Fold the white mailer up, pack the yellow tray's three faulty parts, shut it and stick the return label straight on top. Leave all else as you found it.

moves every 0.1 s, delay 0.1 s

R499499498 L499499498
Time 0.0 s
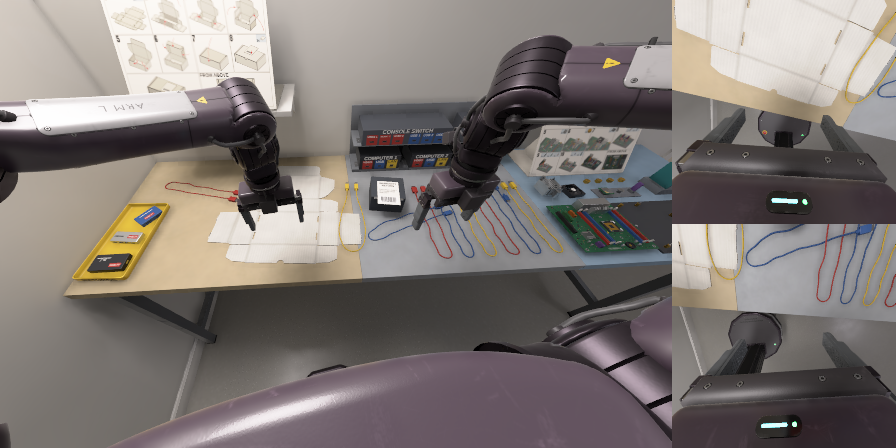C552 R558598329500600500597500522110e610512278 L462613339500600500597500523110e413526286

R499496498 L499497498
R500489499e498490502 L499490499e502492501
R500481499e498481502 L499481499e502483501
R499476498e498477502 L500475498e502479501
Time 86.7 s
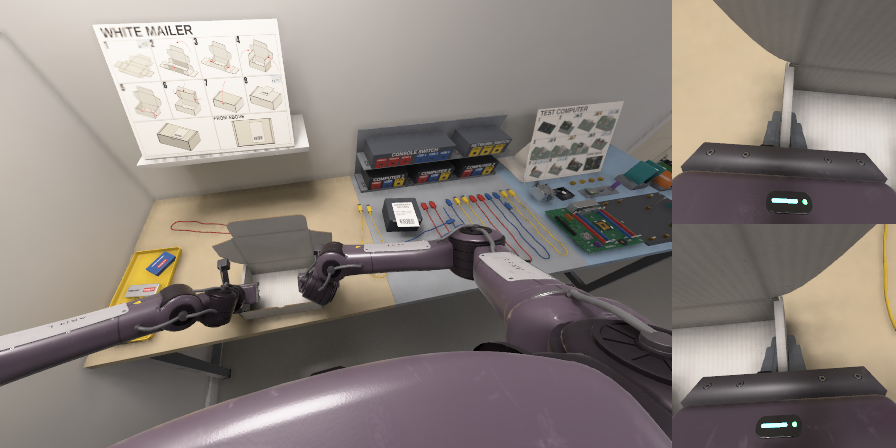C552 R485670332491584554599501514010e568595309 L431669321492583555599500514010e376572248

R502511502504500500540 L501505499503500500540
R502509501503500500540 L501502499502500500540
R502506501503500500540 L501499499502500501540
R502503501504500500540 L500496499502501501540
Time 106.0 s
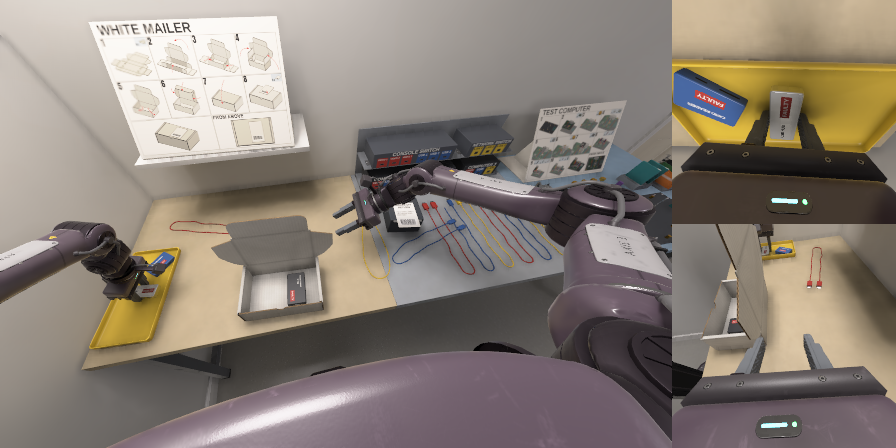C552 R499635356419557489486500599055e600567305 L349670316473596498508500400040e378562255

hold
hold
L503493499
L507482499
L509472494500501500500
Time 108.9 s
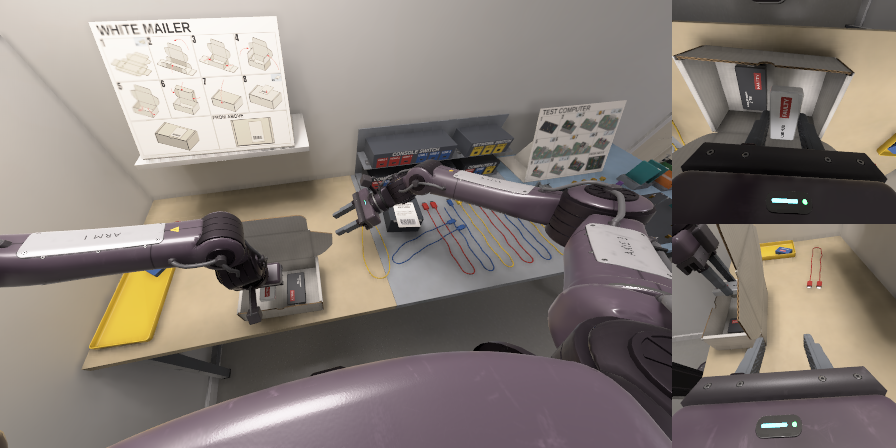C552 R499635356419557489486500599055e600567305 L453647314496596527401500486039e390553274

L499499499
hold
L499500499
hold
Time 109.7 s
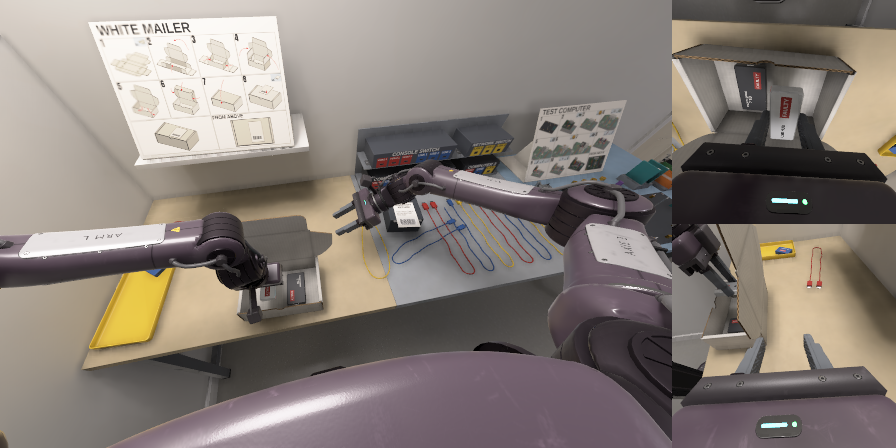C552 R499635356419557489486500599055e599567305 L452650315496596527401500485039e390554275

L499532502
L500528500
L500523498
L500517498
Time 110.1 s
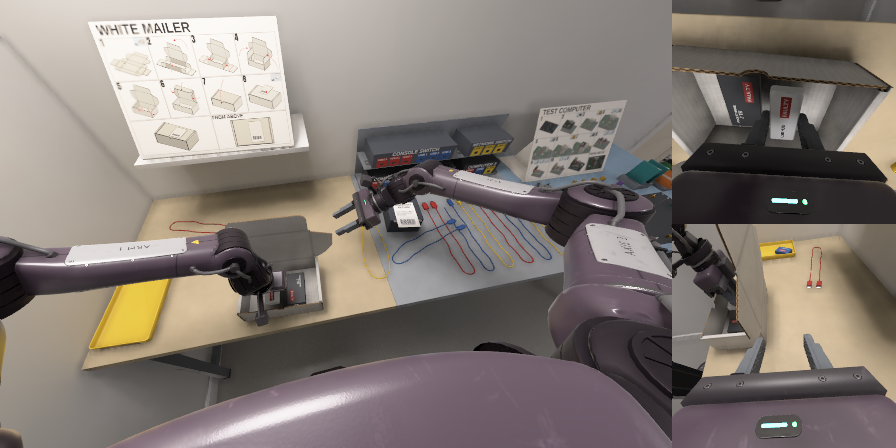C552 R499635356419557489486500599055e600567304 L452664316496596527401500485039e392562275

L499512499e503504502
L499506499
hold
hold
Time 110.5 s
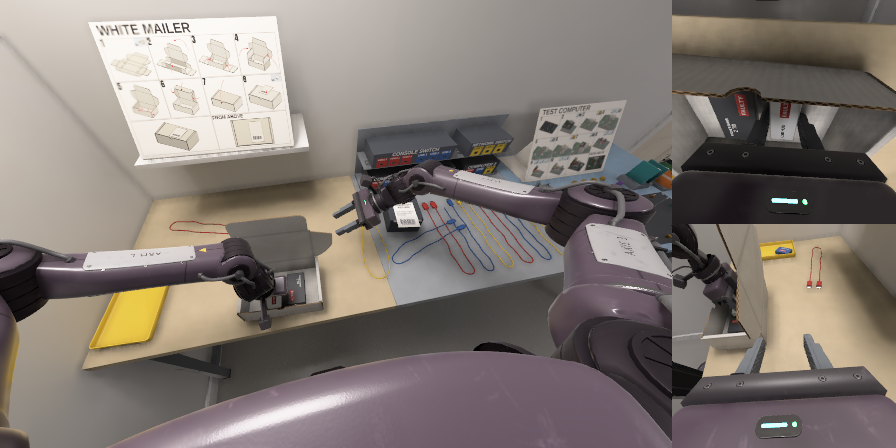C552 R499635356419557489486500599055e599567305 L452670316496596527401500486039e393564276

hold
L500499499500500500510
L500499499500500500507
hold
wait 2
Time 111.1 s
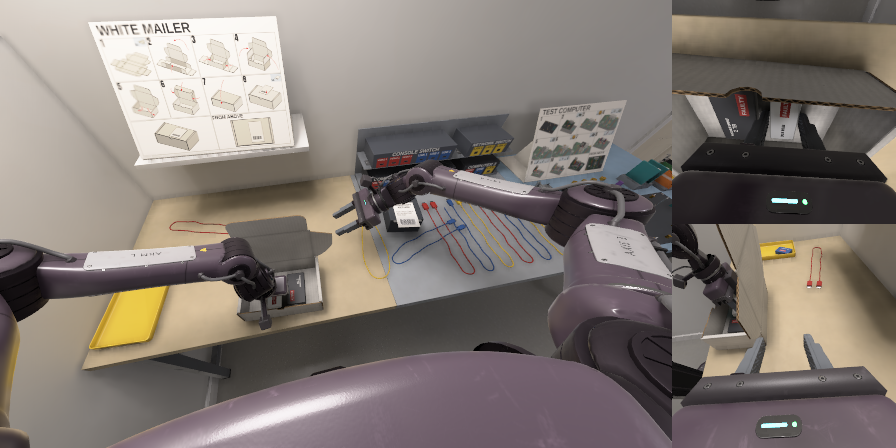C552 R499635356419557489486500599055e599567305 L452670316496596527401500486047e393564276

hold
L499493498
L500480497
L498468495
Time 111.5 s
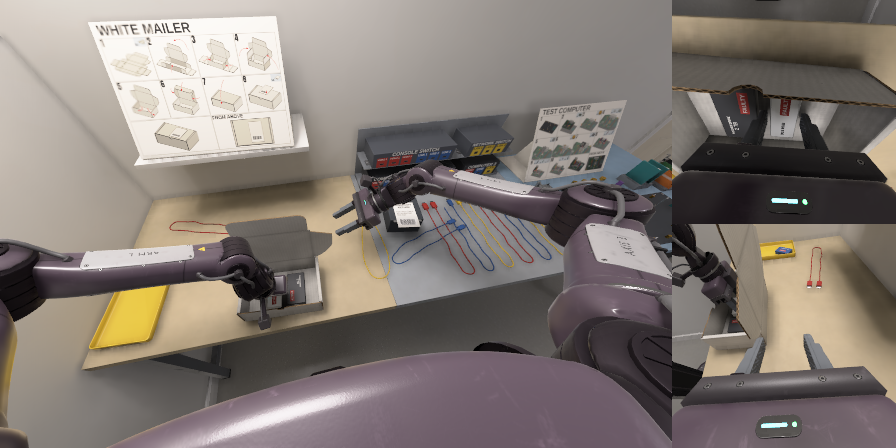C552 R499635356419557489486500599055e599567304 L452667316496596527401500485046e393564276

L495461493
L484463490
L467470486
L453480483500498500500e467483457
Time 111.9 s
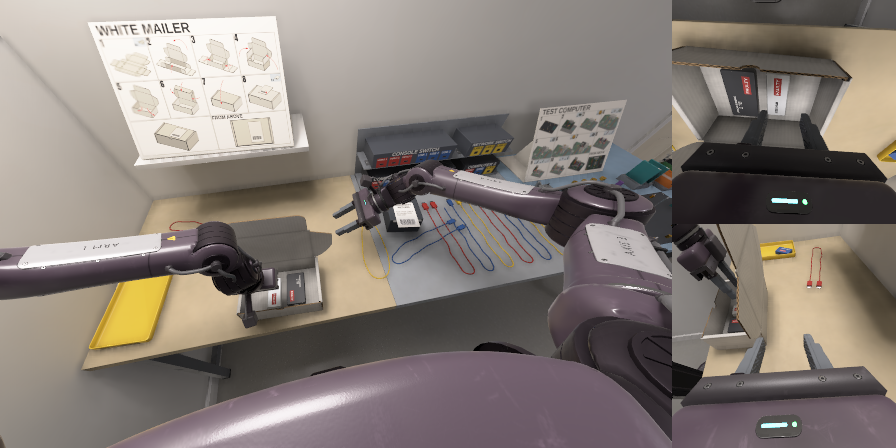C552 R499635356418557489486500599055e599567304 L447652313496596527401500486046e387556271

L446488483500495500500
L442494484500491500500
L441499486500486500500
L441501491500483500500
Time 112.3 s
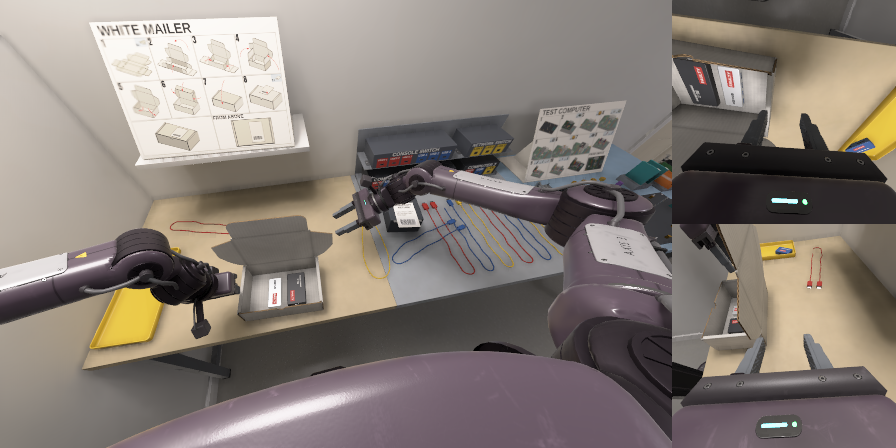C552 R499635356419557489486500599055e600567305 L423647306493596527403500475046e374551249

L442502497500482500500
L443504506500481500500
L446506518500480500500
L448507526500480501500e502497518
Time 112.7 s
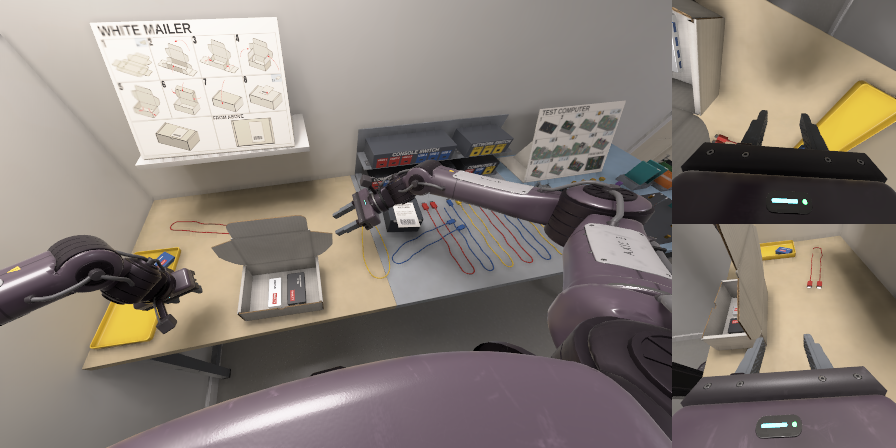C552 R499635356419557489486500599055e600567305 L397649307487596524414501449046e370552233

L450507530500481501500
L451507531500481500500
L451507531500481500500
L451507530500481501500
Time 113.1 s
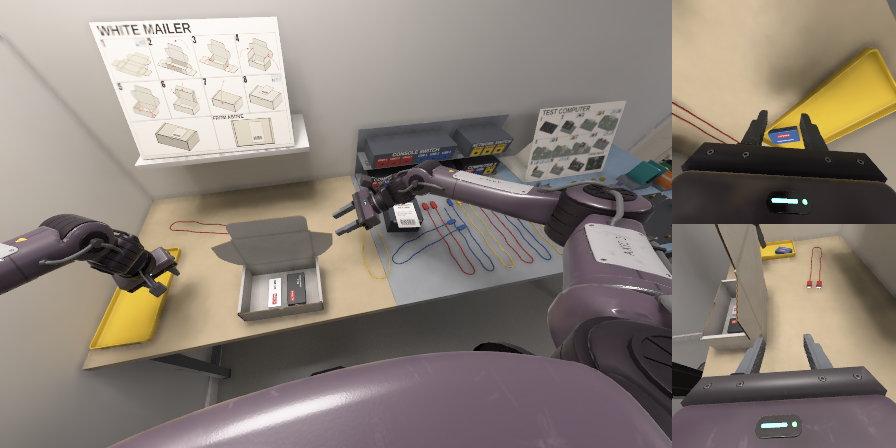C552 R499636356419557489486500599055e600567305 L375653320480596518433500426046e372552241

L451506531501481501500
L462506529501484501500
L480505526500489501500
L494503519500494500500
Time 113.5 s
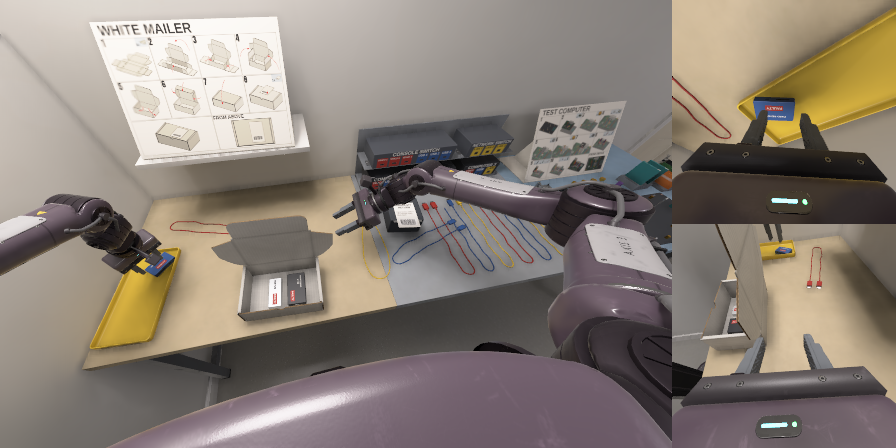C552 R499636356419557489486500599055e600567305 L356656334476596513454500411046e378556256

L500501508
L501499500501499501500
hold
hold
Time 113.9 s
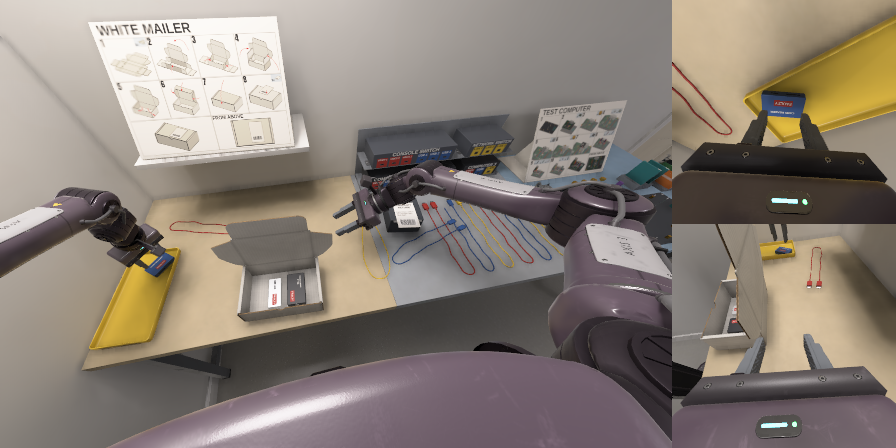C552 R499636356419557489486500599055e600567304 L355657337475596512458500409046e381558262

L498502500500500500540
L497505501500500500540
L498506500500500500540
L498505500500500500540
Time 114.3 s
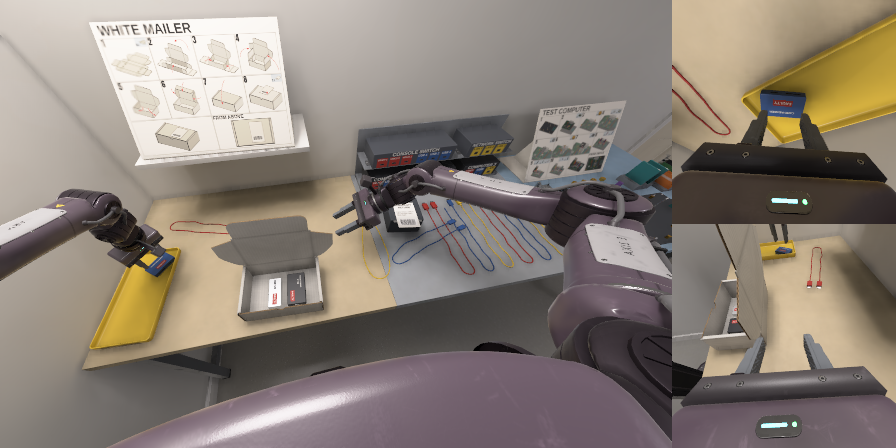C552 R499636356419557489486500599055e600567304 L354659338475596512458500409049e382558263

L497504500500500500538
L497504500
L498505500
L498505500
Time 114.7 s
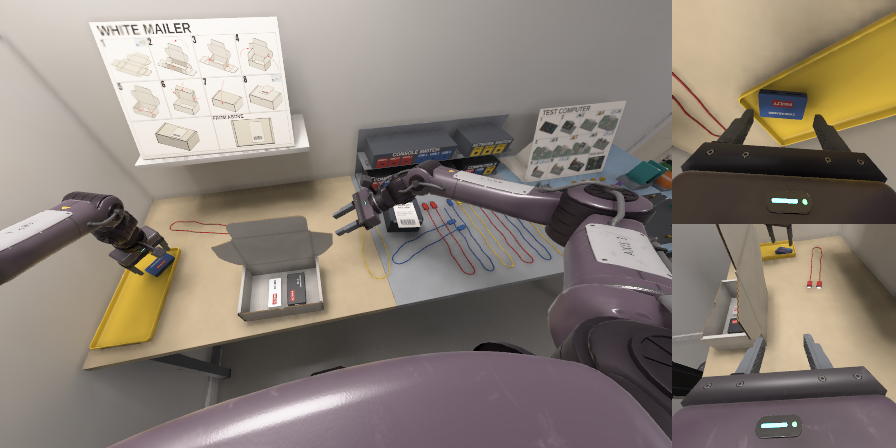C552 R499636356419557489486500599055e600567305 L352661339475596512458500409086e383560264

L498504500
L498504499
L499509499
L500513499
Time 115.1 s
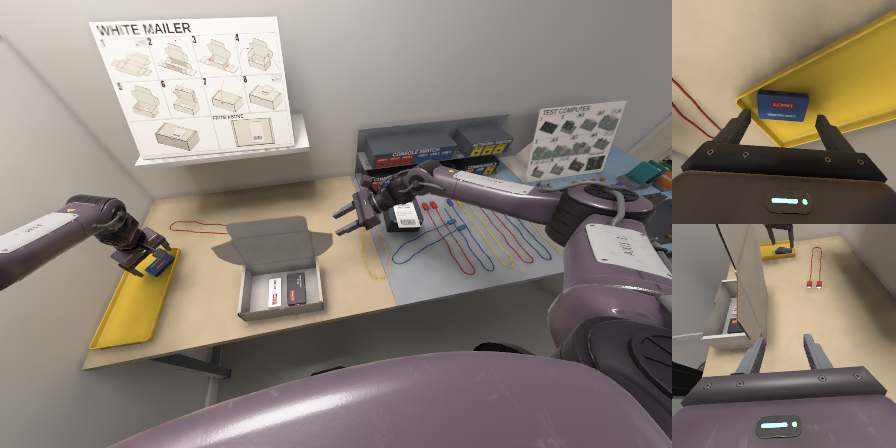C552 R499636356419557489486500599055e600567304 L351664339475596512458500409094e384562266

L501513499
L501511498
L501506499
hold
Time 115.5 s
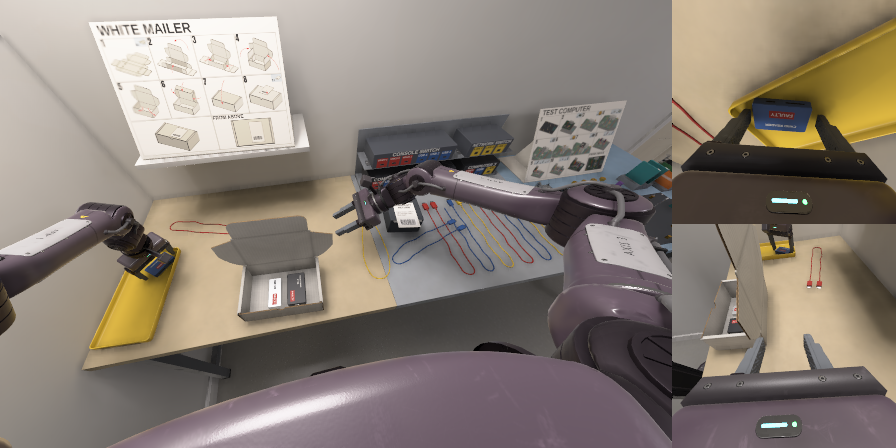C552 R499636356419557489486500599055e600567304 L351670339475596512458500409094e387566267

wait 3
L501499498
L502498498
hold
L501498498
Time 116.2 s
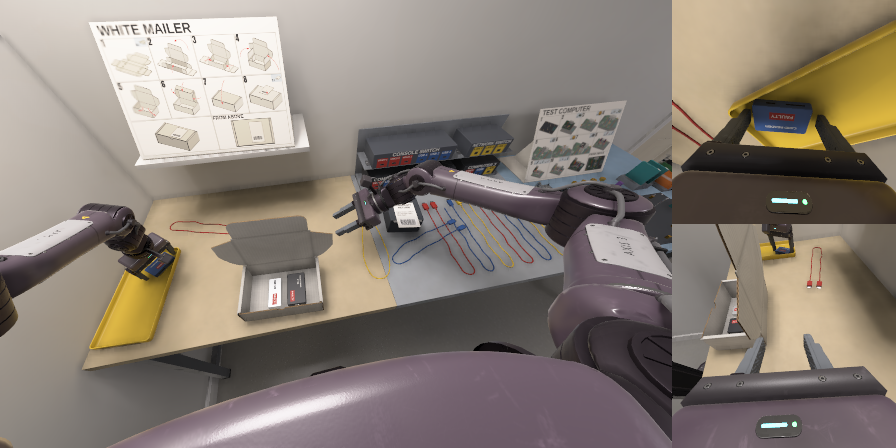C552 R499636356419557489486500599055e600567304 L351670339475596512458500409094e387566268

hold
hold
L501499498500499500496
hold
hold
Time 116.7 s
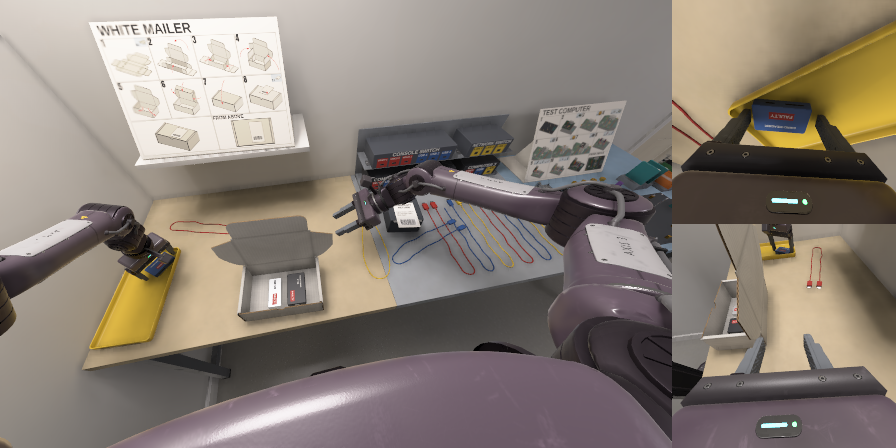C552 R499636356419557489486500599055e600567304 L351670339475596511459500409094e387566268

L501499499
L501499499500501500496
hold
L501499498500500500496
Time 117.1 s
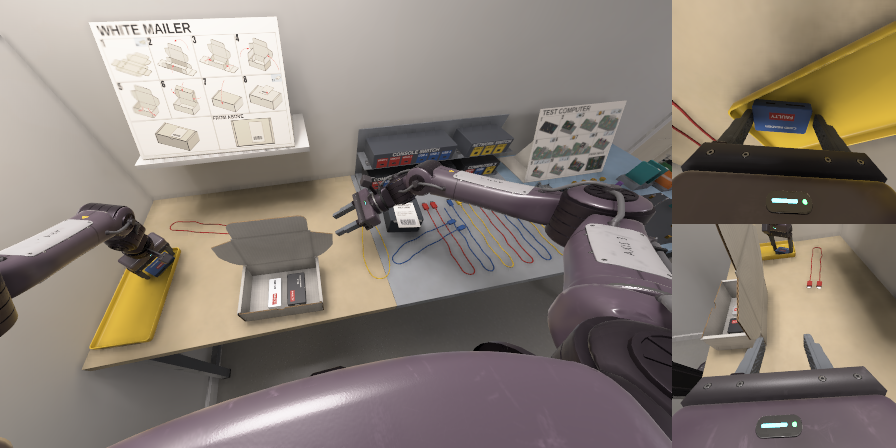C552 R499636356419557489486500599055e600567304 L351670339475596512458500409086e387566268

hold
L501499498500500500496
hold
L501498499500500501496
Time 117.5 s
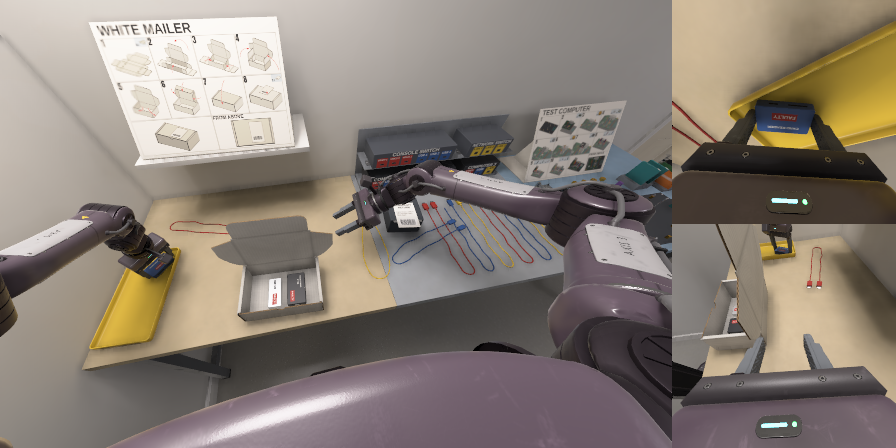C552 R499636356419557489486500599055e600567304 L351670339475596511458500409078e387566268

hold
L501497498
L504488496501500500506
L508476493
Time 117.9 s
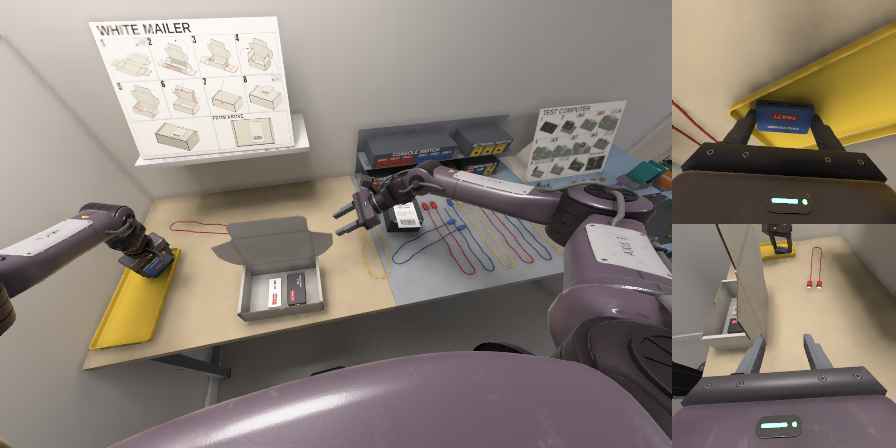C552 R499636356419557489486500599055e600567304 L352669339475596511458500409077e387566267

L509468486500501500500e485479485
L510468479499504500500e484476479
L525475472499510499500e482481470
L542484468500516499500
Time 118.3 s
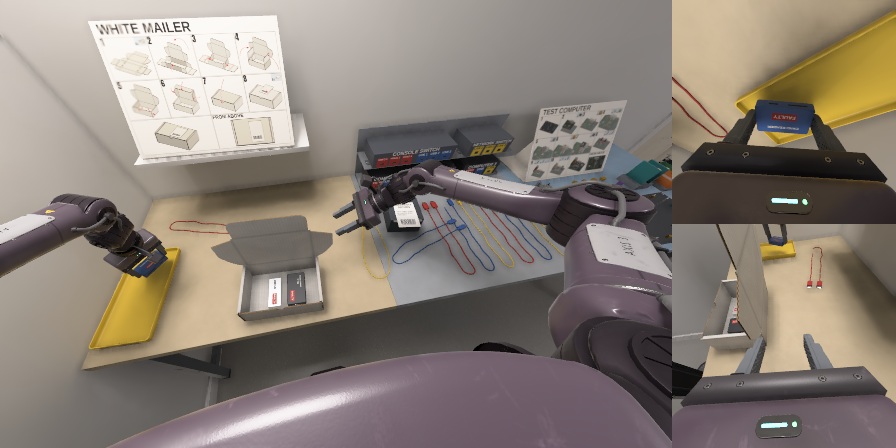C552 R499635356419557489486500599055e600567304 L356656332475596513454500411077e379556258

L550489466500519500500
L552491466500520500500
L553492468500521500500
L553492468499521500500
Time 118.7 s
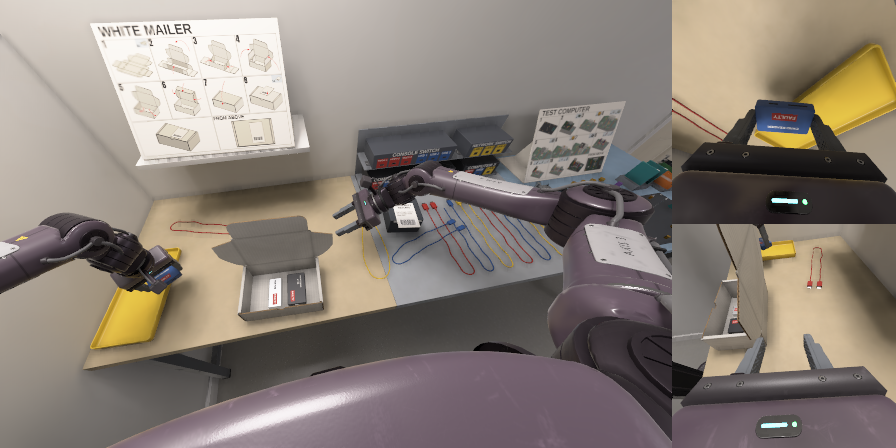C552 R499636356419557489486500599055e600567305 L378652318480596520430500428077e372553242

L553491468499520499500
L554492471500520499500
L557494480500520500500
L560495491500520500500e504497525
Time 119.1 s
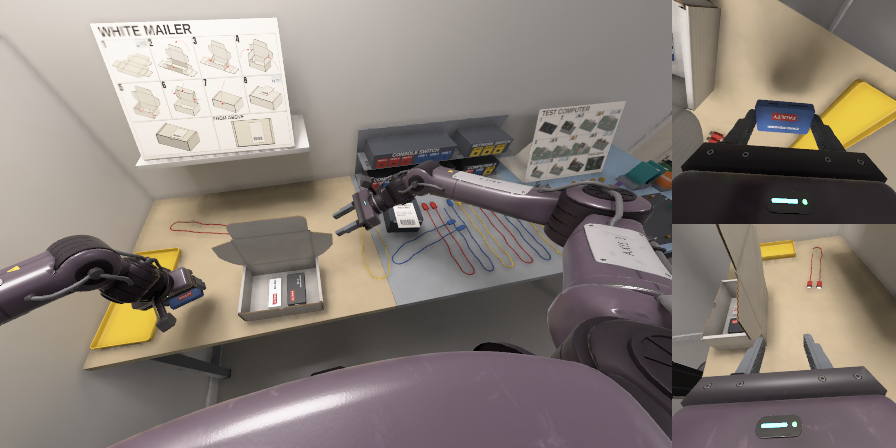C552 R499636356419557489486500599055e600567305 L401649306487596525412500453077e370553233

L561497502500519500500
L560498509499517500500
L561499511499513500500
L560499512500509499500e527500557
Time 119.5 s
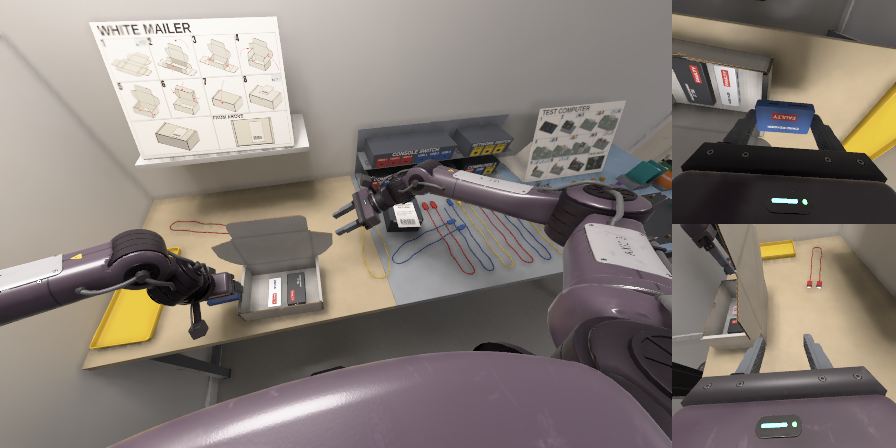C552 R499635356419557489486500599055e599567305 L428647307494596527402499479077e374551248

L559499512500505499500
L557500513
L549501511
L538500508501501500500
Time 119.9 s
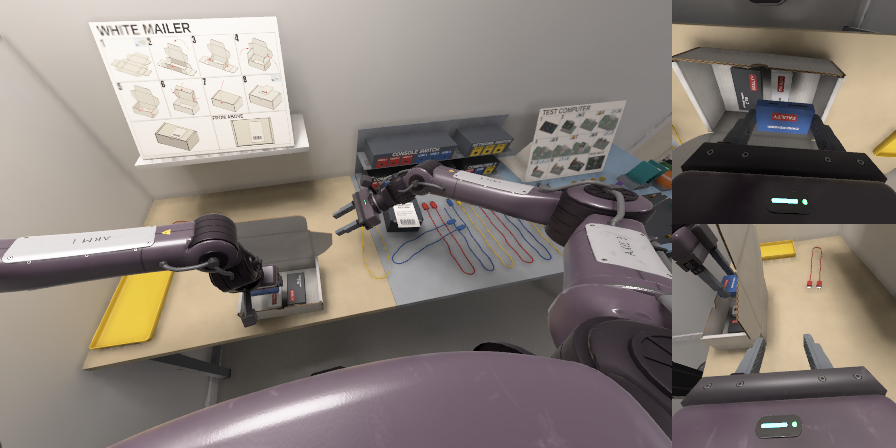C552 R499635356419557489486500599055e599567305 L453647313496596527401500485077e388553272

L520499503
L505499500
hold
hold
